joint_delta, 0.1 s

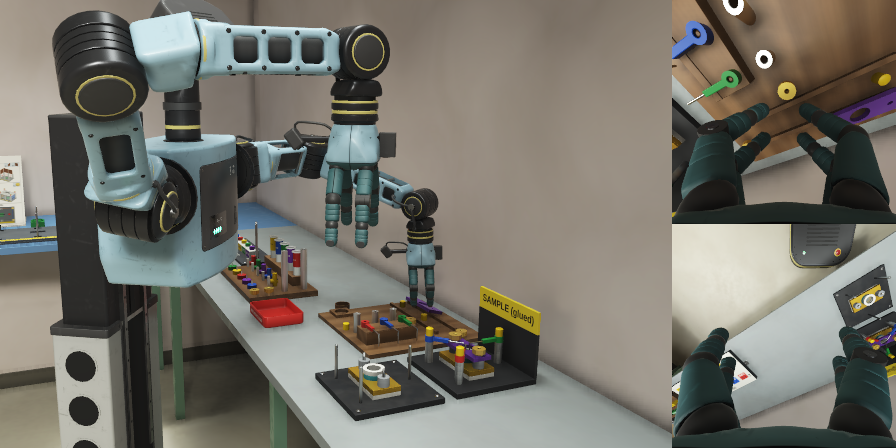R joints -10 132 31 109 -45 90 125, 389 -270 381, 0 0 -100, 0 100 0, 112, tips 19 -66 131, 19 66 131, -19 66 131, -19 -66 131. L joints 95 74 -112 98 -92 70 119, 459 404 76, 5 0 -100, -8 100 0, 30, tips 19 23 131, 19 -23 131, -19 -23 131, -19 23 131. Torso joints 664. Base. Camera 509 -1156 566, -16 97 -20, 99 16 1

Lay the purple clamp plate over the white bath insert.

R500500500500500500500500 L478499511372527486527501t500500500i500500500m500500500r500499500 B500500500
